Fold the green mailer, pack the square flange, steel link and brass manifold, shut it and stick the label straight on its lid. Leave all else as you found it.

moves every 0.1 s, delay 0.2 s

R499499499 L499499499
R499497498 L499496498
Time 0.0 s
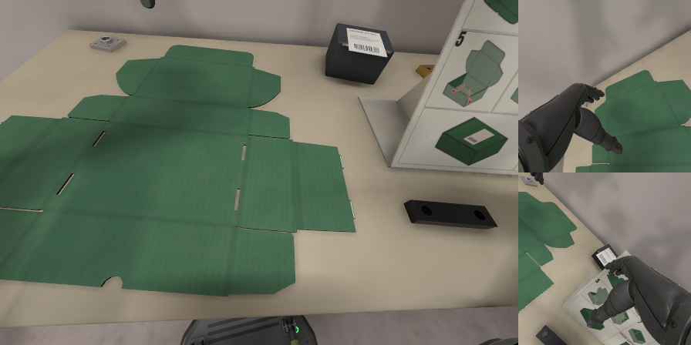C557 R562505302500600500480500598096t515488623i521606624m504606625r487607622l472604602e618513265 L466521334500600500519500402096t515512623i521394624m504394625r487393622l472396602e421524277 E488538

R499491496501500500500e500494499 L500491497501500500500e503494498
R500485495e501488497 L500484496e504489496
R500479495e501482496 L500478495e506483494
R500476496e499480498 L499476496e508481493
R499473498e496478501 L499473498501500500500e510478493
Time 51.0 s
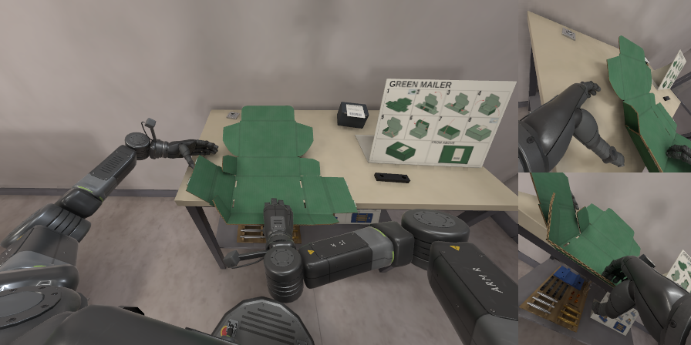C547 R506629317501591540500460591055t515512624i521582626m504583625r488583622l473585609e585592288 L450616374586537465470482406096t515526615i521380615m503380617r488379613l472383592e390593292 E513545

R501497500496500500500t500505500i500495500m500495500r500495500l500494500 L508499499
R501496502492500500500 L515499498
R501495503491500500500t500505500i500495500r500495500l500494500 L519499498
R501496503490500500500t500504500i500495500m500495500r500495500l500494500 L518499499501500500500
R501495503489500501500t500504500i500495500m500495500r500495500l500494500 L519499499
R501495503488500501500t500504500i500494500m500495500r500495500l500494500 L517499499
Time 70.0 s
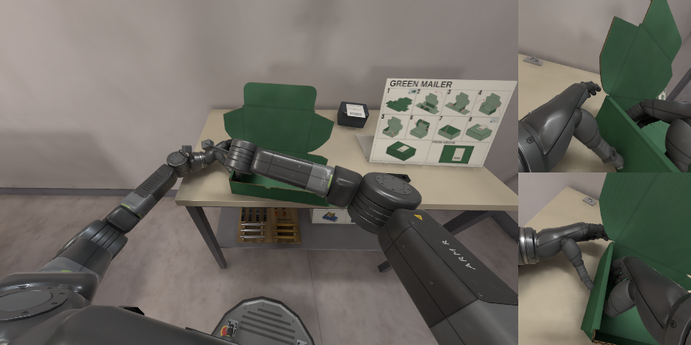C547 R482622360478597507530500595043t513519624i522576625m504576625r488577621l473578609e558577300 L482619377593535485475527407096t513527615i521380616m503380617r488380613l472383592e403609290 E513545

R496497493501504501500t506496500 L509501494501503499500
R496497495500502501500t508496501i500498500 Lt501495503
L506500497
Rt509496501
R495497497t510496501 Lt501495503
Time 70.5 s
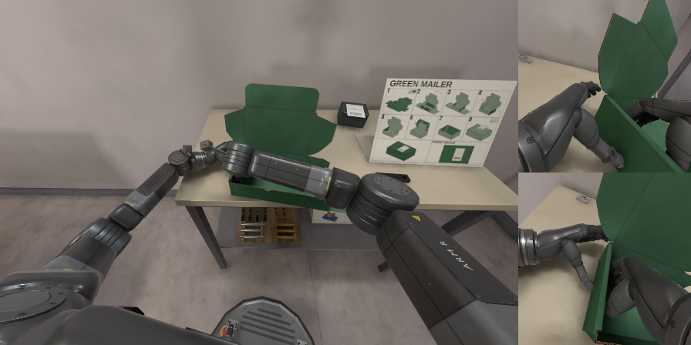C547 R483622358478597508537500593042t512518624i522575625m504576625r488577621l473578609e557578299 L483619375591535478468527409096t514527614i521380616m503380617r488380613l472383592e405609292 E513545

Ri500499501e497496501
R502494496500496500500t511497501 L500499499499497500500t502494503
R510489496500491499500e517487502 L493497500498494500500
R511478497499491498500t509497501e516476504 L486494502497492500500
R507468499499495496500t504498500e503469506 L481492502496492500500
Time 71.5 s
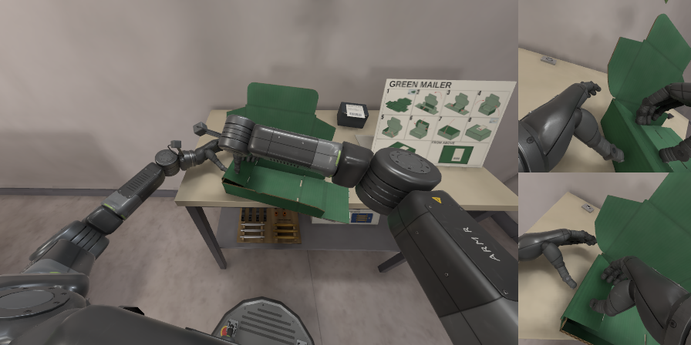C547 R484606358488599504527500596045t521515625i521575625m504576625r488577621l473578609e558564302 L473615377593535489482518403096t516522617i521380616m503380617r488380613l472383592e395604287 E513545

R496505500500500498500 L486486491495491507500
R500508499t499501499 L488486490496491507500e471456494
R500510499i500501501 L488487489496490507500e475453495
R500509499t500502500 L487488489495490507500e479454494
R500507498i500502501 L488487489495491507500e484461492
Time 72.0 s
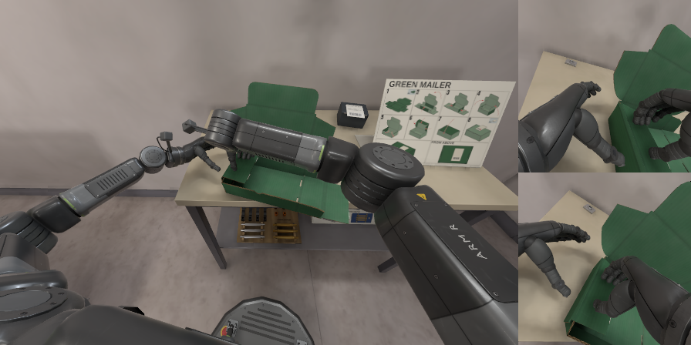C547 R481606360494600503527499596043t514517624i521574624m504576625r488577621l473578609e550562303 L465610374589545501497508400096t516526615i521380616m503380617r488380613l472383592e381587284 E513545

R501499498t501500500i500503501 L489488490495491507500e488471491
R502488498e500487501 L490487490495491507500
R502485499i501502501e500484501 L493491492497493505500
R502489499i501500500
Ri500499500 L501498498
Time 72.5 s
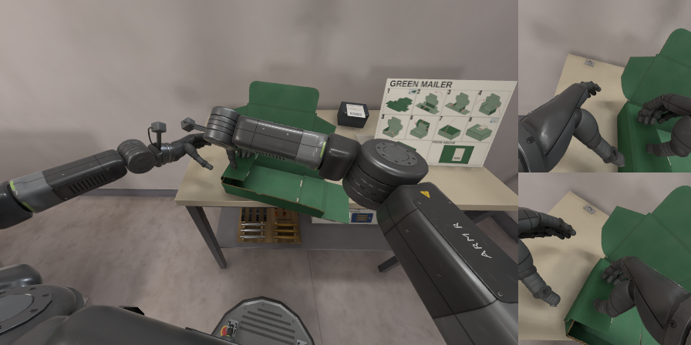C547 R481603359494600503527499596043t515518624i521577626m504576625r488577621l473578609e551560302 L458604368582556511513501401096t516526615i521380616m503380617r488380613l472383592e373569279 E513545

Rr500499500
hold
hold
hold
R502499498
hold
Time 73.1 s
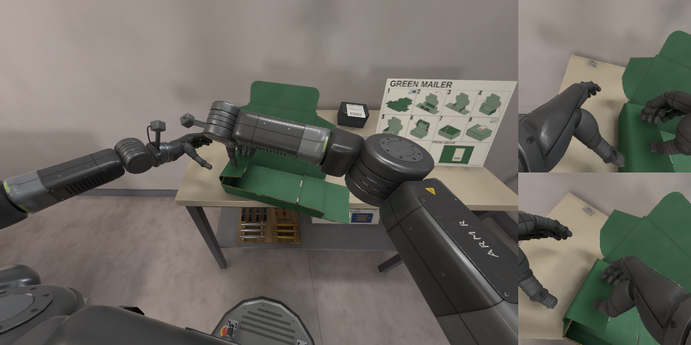C547 R481602359494600502527500596043t515518624i521576626m504576625r488576621l473578609e551557303 L458604368581557512514500401096t516526615i521380616m503380617r488380613l472383592e372568278 E513545

Rr500500501
hold
hold
R509496481502501498500 L507501503498504496500
R518493463504502497500 L513502508497508492500
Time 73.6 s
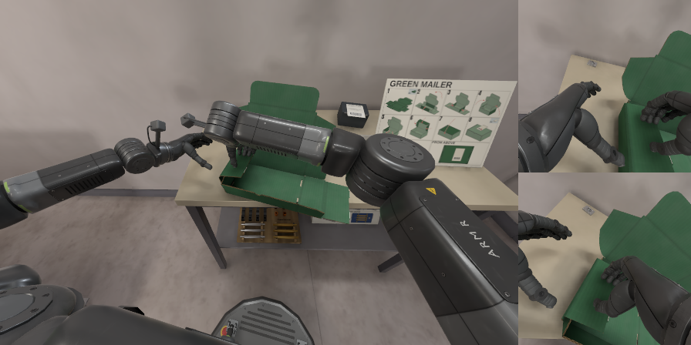C547 R481602359494600502527500596043t515518624i521576626m504576625r488576622l473578609e552558303 L458604368581557512514500401096t516526615i521380616m503380617r488380613l472383592e372568278 E513545

R524494454506503496500 L517502512497511489500
R526497453507503495500r500500499e522496499 L517502513497512489500e517530516
R526505453508502494500t500499501e519498498 L517502513497512488500e521536517
R527513457508501493500e516502498 L517503512496512488500
R522528473506500495500e511512498 L521503510497511489500
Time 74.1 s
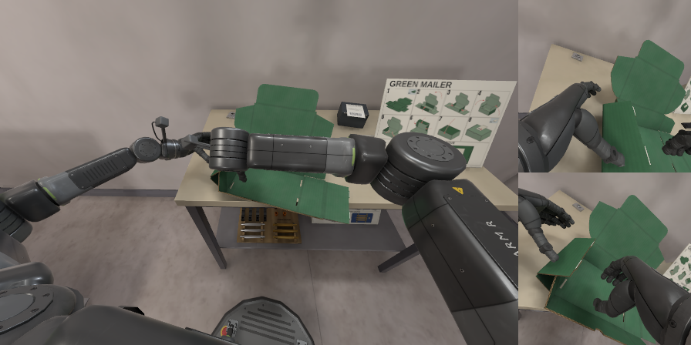C547 R491600341500599512530488595043t515518624i521576626m504576625r488576622l473578609e562557302 L465605373590544495497494400096t516526615i521380616m503380617r488380613l472383592e377576284 E513545

R515540494502500497500e507520498 L525503507497510490500t499500500
R509543506499500499500e503522498 L528502500498507493500
R506539509498500500500e502520498 L529500494
R504531508497500501500e501516498 L528499489500501499500
R503527506497500501500t499499500e501514498 L528499486m501500500
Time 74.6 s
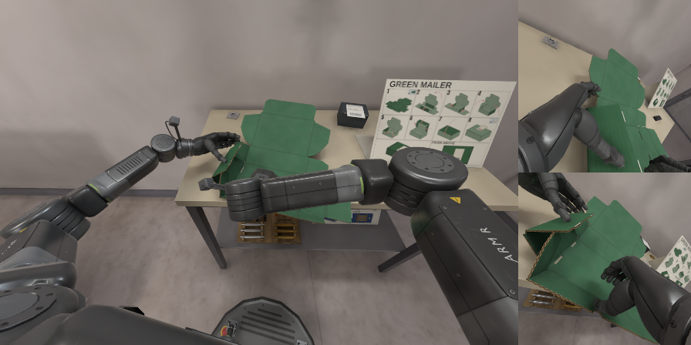C547 R500617334506598518530481594043t515519625i521576626m504576625r488576621l473578609e568563301 L476606376593528477479491403096t515527615i521380616m503380617r488380613l472383592e390591293 E513545

R503517505493500502500t499498500 L520500486501500500500
R504509504488500504500t500499500 L509501488
R504506505485501505500 L501503491501499500500
R503502504484500505500 L500501492t498500499
R503500504484500505500 L500500490
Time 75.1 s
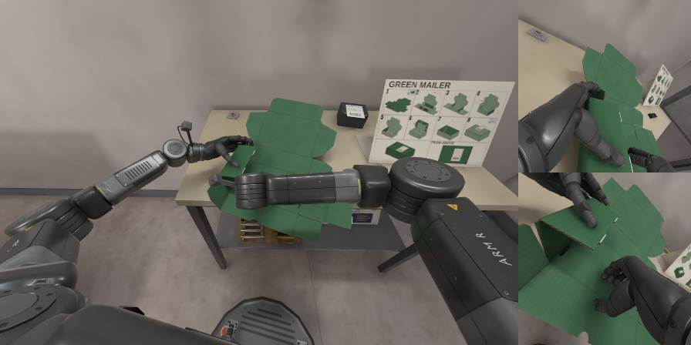C546 R500625338501600504530495595043t515518624i521575626m504576625r488576621l473578609e570568301 L485607370593528478479492403096t516526615i521380615m504379617r488380613l472383592e391591294 E513545

R503500502484500505500i500502500 L500499490501500500500
R502501500488500503500t500501500 L501502492i500501500
Ri500505500 L503506495501500500500
R501502498 L503506497
Ri500506501 L502503498501500500500t499500500m499500500r500502501
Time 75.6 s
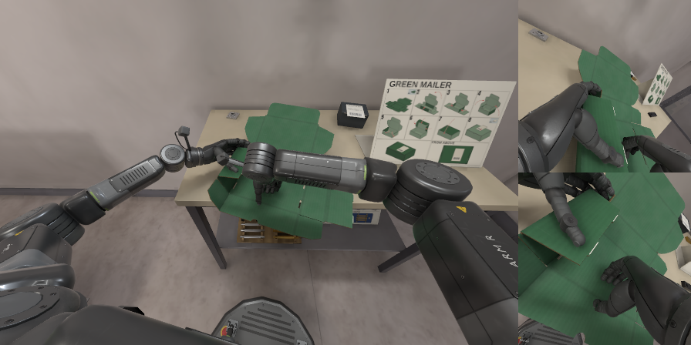C547 R500624338494598481530520593041t515517624i521572625m504575625r488576621l473578609e572569300 L485607367594528479480493402096t515526615i521380616m504379617r488378612l472383592e388591291 E513545

Ri501506501m500501501 Lr500502501
Ri501507501 L501501499t497501500
Lt496501500r499502501
Ri500508501 L497499501
Ri500508502m500502502 L488496506t494501499
Ri500509502 L479494511r500502501
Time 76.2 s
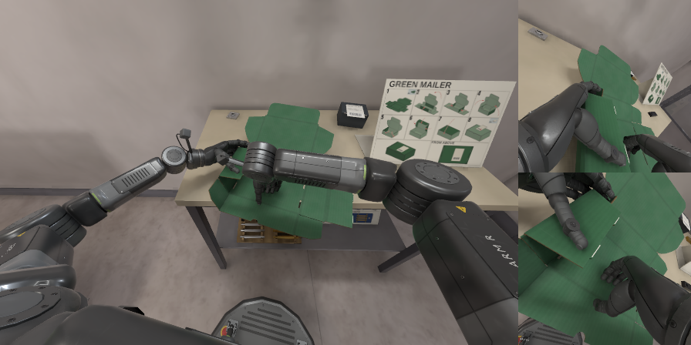C547 R500624338494598481530520593041t515518624i521573625m504575625r488576621l473578609e572569300 L485608366594528479480494402096t518526615i521381615m504379617r487379613l472383592e388592291 E513545

L474493513t494500499
Ri500509501 L474494513t495499500r501500500
L475494512t498499500r501499499
Ri500509500m500501500 L475495512t502500501
Ri500510500 L474495511t503500501r500499500
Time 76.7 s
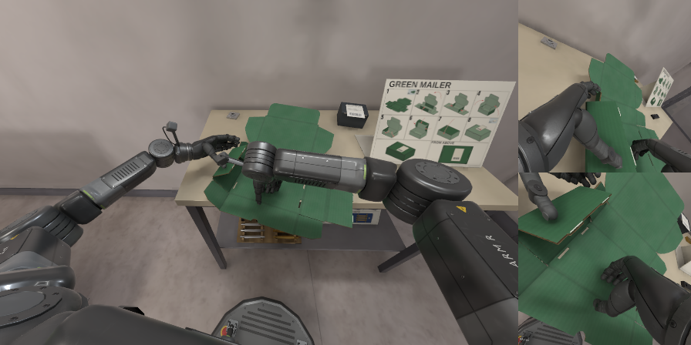C547 R500623338494598481530520593042t515518624i521574626m504576626r488576621l473578609e572569300 L474606372594528479480494402096t512527614i521381615m504379617r487381613l472383592e387592290 E513545

L474496511
L474496511e499495502
L478496509t501500500e499495503
Ri501510501 L488497505
L497499501
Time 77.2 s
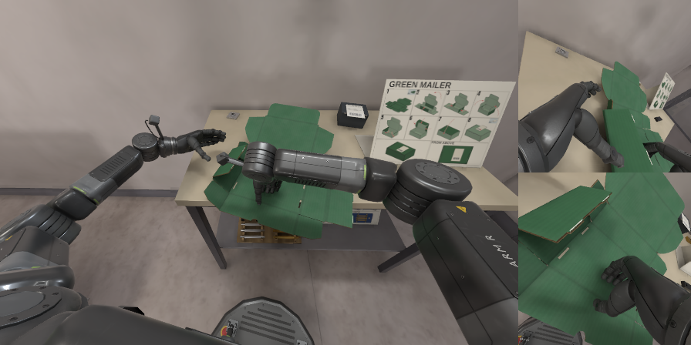C547 R500624338494598481530520593043t515518624i521575625m504576625r488576621l473578609e572569300 L460604378594528479480494402096t514527615i521381615m504379617r488379613l472383592e387591290 E513545

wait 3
Rm500500501
Rm500499500 L501500501
hold
Ri500510501
L501499500
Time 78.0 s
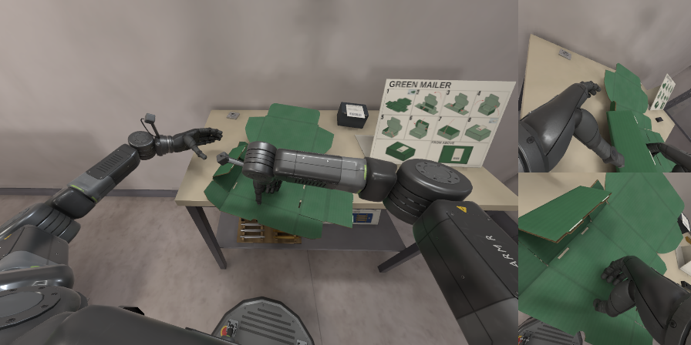C547 R500623338494598481530520593043t515518624i521575625m504576626r488576621l473578609e572569300 L458604379594528479480494402096t515527615i521381615m504379617r488379613l472383592e387590290 E513545

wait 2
L496500493505494501500
L493502486510489503500
L491502481512486504500
L492501481512486504500
Ri501511500 L492502482512486504500
L493503483512486503500
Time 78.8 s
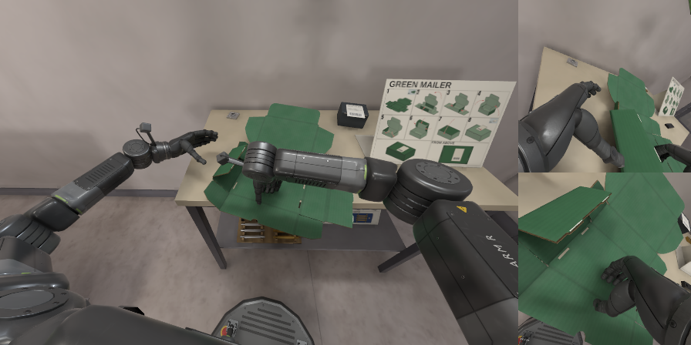C547 R500623338494598481530520593043t515518624i521575626m504576626r488576621l473578609e572569300 L455605375594533495493505400096t515527615i521381615m504379617r488379613l472383592e380588281 E513545

L493503483512486503500
L493503483512486504500
L493504483511486504500
L493505482511487504500
Ri501509501 L495507482512487503500
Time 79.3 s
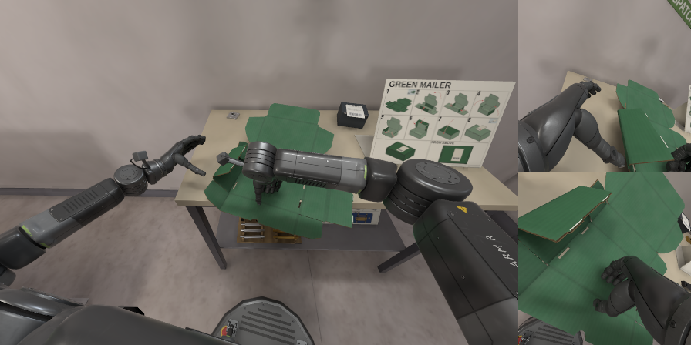C547 R500624338494598481530520593043t515518624i521576625m504576626r488576621l473578609e572569300 L451607367589537527517527405096t515527615i521381615m504379617r488379613l472383592e374588265 E513545

L499510482512487503500
L509516482508490502500e522539470
Ri500509501e499498501 L520518485504495502500e521531481
L524505491502498500500e508511499
L522487497e493489515
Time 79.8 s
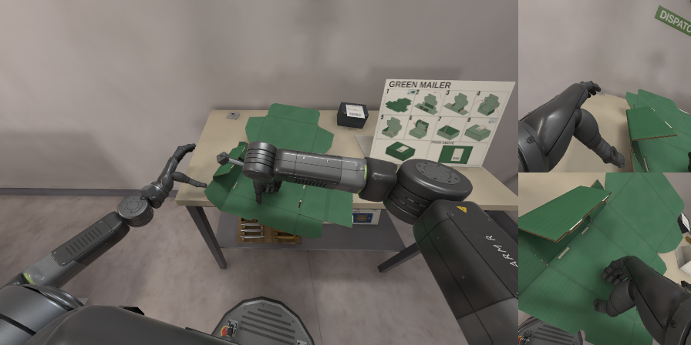C546 R501623338494598481530520593043t515518624i521576625m504576626r488576621l473578609e572569301 L449611359578534553535546418096t515527615i521381615m504379617r488379613l472383592e379603248 E513545

L522480498e487480523
Ri500508501 L524482497e491484523
L526488495e497493519
L527494493t502500500e503502515
L527501491e509511508
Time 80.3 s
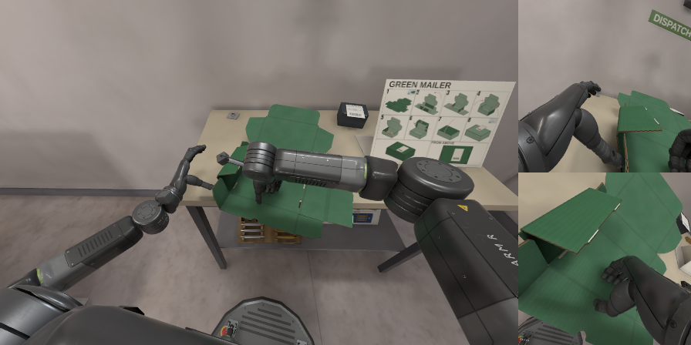C546 R500623338494598481530519593043t515518624i521576626m504576626r488576621l473578609e572568301 L460607355577533555537548420096t514526615i521381615m504379617r488379613l472383592e379601254 E513545

L525507489t502500499e512517501
Ri501508500 L521514487t502500499e514519493
L516518486e513519488
L510513491e509512490
L504506497t500503499e504505495
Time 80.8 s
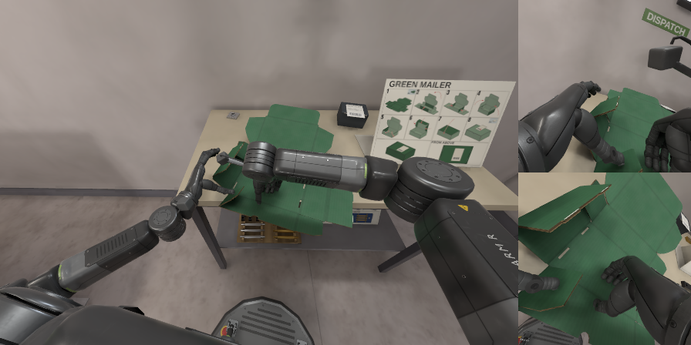C547 R500623338494598481530519593043t515518624i521576626m504576626r488576621l473578609e572568301 L472609350577533555537547420096t516524615i521381615m504379617r488379613l472383592e383606257 E513545

L501501500e501501498
Lt499503499e500501499
L501501500t498502499
Ri500508501 L500498501t498502499
L492488509
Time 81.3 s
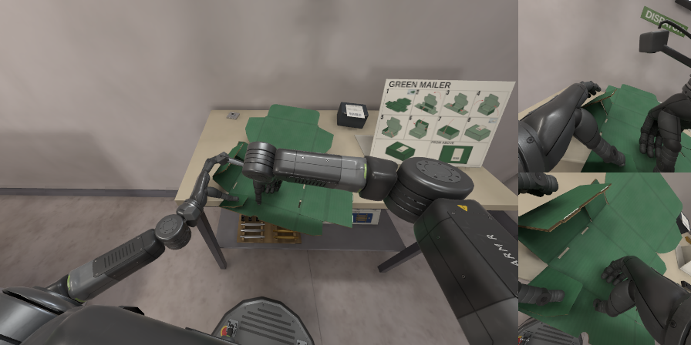C547 R500623338494598481530520593043t515518624i521576625m504575625r488576621l473578609e572568301 L474613348577533555537547420096t517526615i521381615m504379617r488379613l472383592e385610255 E513545

L482477516
L472474516500500501500
Ri500507501 L466477513t499500500e476464499
L466477513499502502500t500499501e477461497
L470475517499505503500e480459503
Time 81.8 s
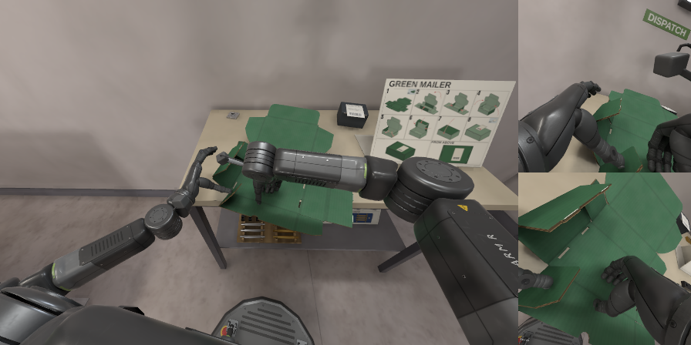C547 R500623338494598481530520593043t515518624i521576625m504575625r488576621l473578609e572568301 L467606352577534555537547420096t515528614i521381615m504379617r488379613l472383592e379601258 E513545

L477471523499509504500
L483471526498510505500
L491479518499506504500
L497492507
L500499501500500500500
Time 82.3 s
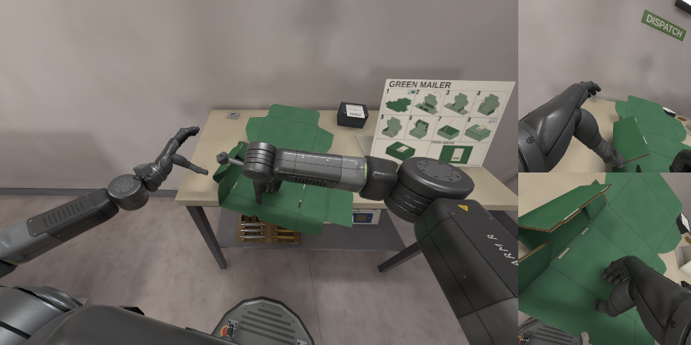C547 R500623339494598481530519593043t515518624i521576625m504575625r488576621l473578609e572568301 L453593361580539545525547415096t515527615i521381615m504379617r488379613l472383592e370579262 E513545

hold
hold
L506501510500504501500
L512503520501508502500
L514503527502511503500
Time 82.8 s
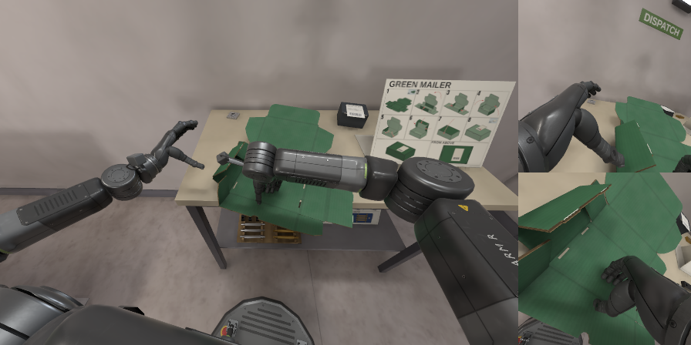C547 R501623338494598481530519593043t515518624i521576626m504575625r488576621l473578609e572568301 L452591363580540544523547415096t515527615i521381615m504379617r488379613l472383592e369577263 E513545

L516503530502512503500
L518504535502514504500e523523536
L521505539502516505500
L523506542502518505500
Ri501507500 L524505543502518505500
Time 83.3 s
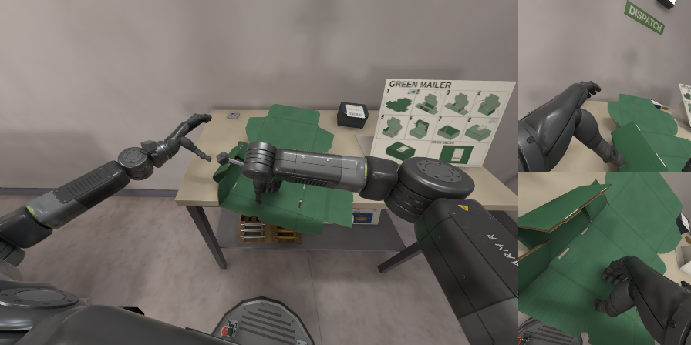C547 R501623338494598482530519593043t515518624i521576626m504575625r488576621l473578609e572568301 L459593376586543528503550414096t515527615i521381615m504379617r488379613l472383592e376585277 E513545

L524506543502518505500
L524506539502516505500
L524507531502514504500
Rm500501500 L524509526502513503500
Ri500509501 L528515517502512502500
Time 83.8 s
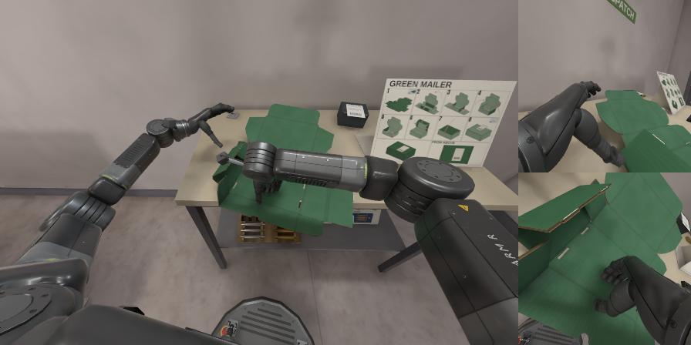C547 R500623338494598481530520593042t515518624i521575625m504575625r488576621l473578609e572568300 L470596396587550502472552420096t515527615i521381615m504379617r488379613l472383592e402594303 E513545

L536523508502511502500
Rm500501500 L538521498501509501500
Rm500501500 L533507491501505500500
L528498486501502500500e496510494
Ri500509502 L525495484e489512491
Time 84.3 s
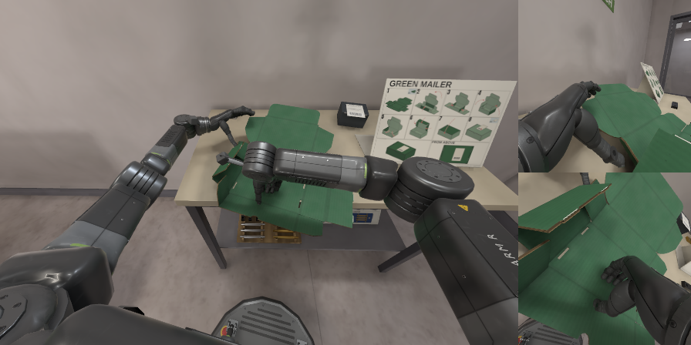C547 R500623338494598481530520593042t515518624i521575625m504575625r488576621l473578609e572568300 L486605403584553485453553430096t515527615i521381615m504379617r488379613l472383592e428587319 E513545

Ri500509502 L526499485e494512493
L528506488
Ri501509501 L527512492t500499500
L525517495
Ri501510500 L518517497t501499500
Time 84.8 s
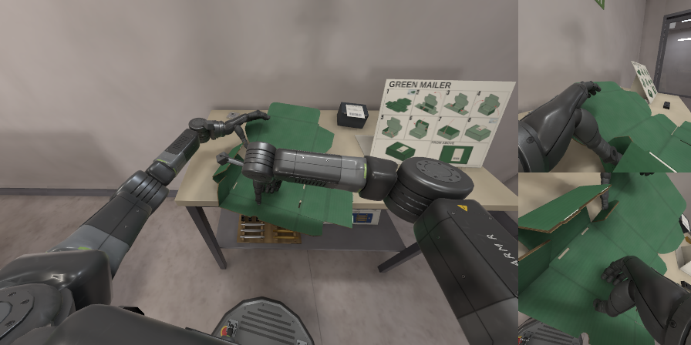C547 R500623338494598481530519593043t515518624i521575626m504576625r488576621l473578609e572568300 L500606396583553483452554431096t515527615i521381615m504379617r488379613l472383592e427593316 E513545

L510510498
hold
L501499500500500500500
Ri501511501 L502500500
hold
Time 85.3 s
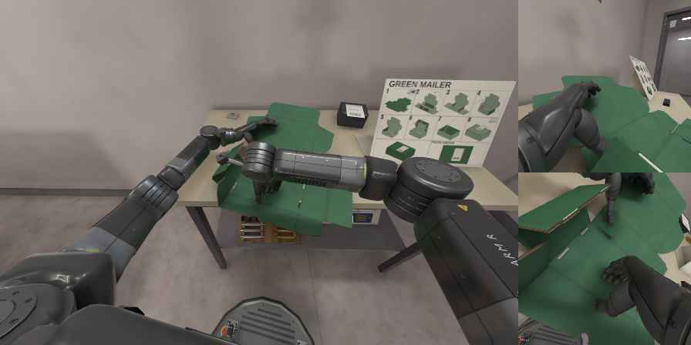C547 R500624338494598481530520593043t515518624i521575625m504576625r488576621l473578609e572568300 L507612395583553483452554431096t516526615i521381615m504379617r488379613l472383592e431596315 E513545

L494493501t499500500
L480480504
L468472508
L463474511
Ri500511500 L460480514497499500500
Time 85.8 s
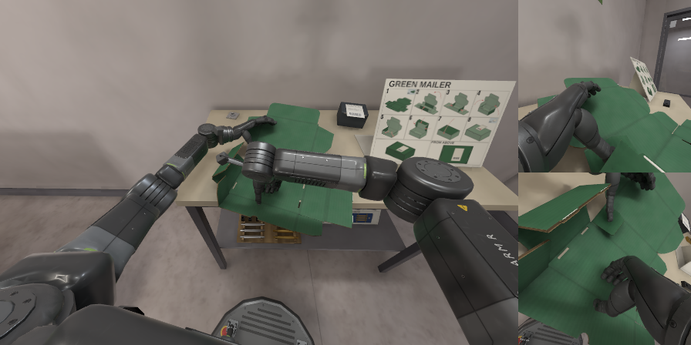C547 R500624338494598481530520593043t515518624i521575625m504576625r488576621l473578609e571568300 L504609396583553483452554431096t516526615i521381615m504379617r488379613l472383592e430595316 E513545

L458486515494497499500
L456492514490495498500
Ri500511501 L455496513487493498500
L464497510489494498500
L482498505
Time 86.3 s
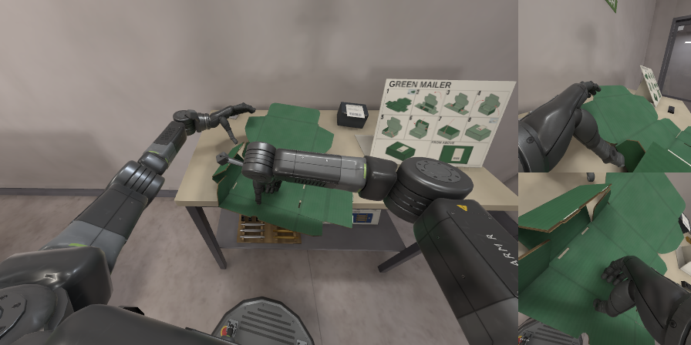C547 R500624338494598481530520593043t515518624i521575625m504576625r488576621l473578609e572568300 L483600403585550483456549425096t515526615i521381615m504379617r488379613l472383592e425586319 E513545

Ri501511501
hold
hold
hold
hold
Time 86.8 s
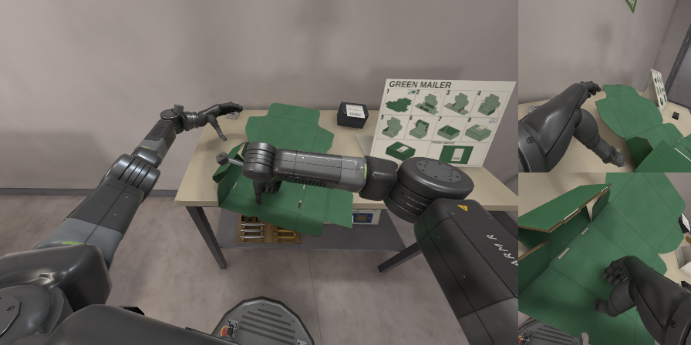C547 R500624338494598481530520593043t515518624i521576625m504576625r488576621l473578609e572568300 L473599406587547482461542418096t515526615i521381615m504379617r488379613l472383592e424583320 E513545

L500499498
hold
hold
Ri501511502
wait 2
R500492491504500498500t500498500i501514500m500502500r500502500l500502500 L492501495495499501500
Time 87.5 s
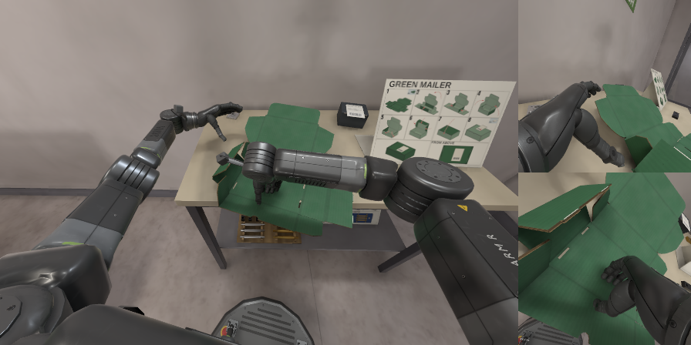C547 R500624338494598481530520593043t515518624i521576625m504576625r488576621l473578609e572568300 L473599406587547482461542418096t515526615i521381615m504379617r488379613l472383592e423583319 E513545

R497481482509501497500t500493500i501520499m500507500r500507500l500506500 L483504491490498503500e476503491
R494479475514501495500i500509498m500506500l500506500 L478505489489498503500e473501489
R493486470516501494500i499496499 L478503487489498503500e478500491
R494491469517501493500i499491500l500502500 L479503487488498503500e482500492
R494493471518501494500e478503503 L479503488488498503500e484497493
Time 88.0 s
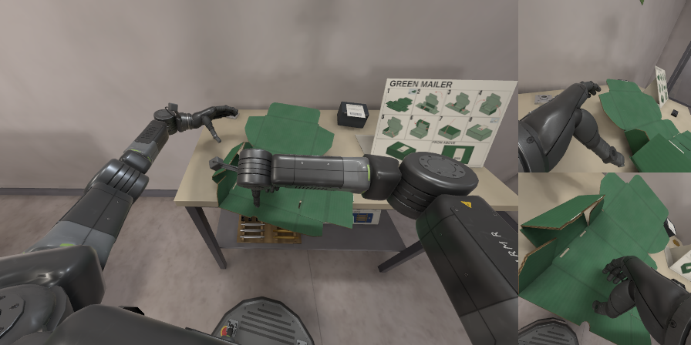C547 R499618332498600493531507595059t515513624i522592625m504582625r488582621l473584609e571565300 L467601403586547479461532413096t515526615i521381615m504379617r488379613l472383592e416584315 E513545

R494496474518501494500i500497500e475511502 L480505489488498503500e485497493
R494499476518501494500e470499503 L479505489489498503500e485497494
R496505482517501494500i500499500e464478504 L479504489489499503500
R498510489518500493500e458468502 L478504488489499503500
R501516498517500493500e458474499 L479504488488498503500
